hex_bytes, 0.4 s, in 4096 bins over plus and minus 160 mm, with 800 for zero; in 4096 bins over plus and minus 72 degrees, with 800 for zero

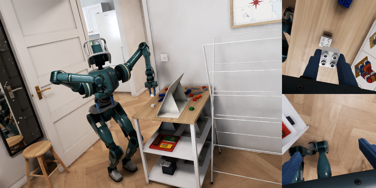R -344 533 1372, 0 100 0, -72 0 -69, 110. L 0 649 1814, 0 100 0, 92 0 -38, 30. Base. Camera 1531, -6 33 94, 99 17 0

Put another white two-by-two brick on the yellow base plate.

800800800800800800000800800800800800800FFF7729E8800
